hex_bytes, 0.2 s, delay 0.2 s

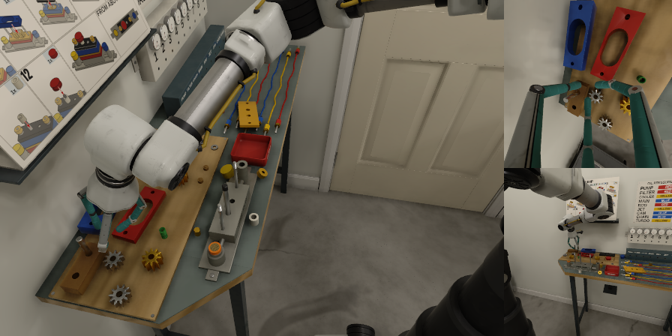R -308 597 405, -38 92 8, 81 38 -44, 33, tips 0 -22 199, 20 11 199, -20 11 200. Base. Camera 663, -2 72 69, 100 3 0

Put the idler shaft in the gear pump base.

7FD7FC803800800800D03800800800800800800800800800800800800
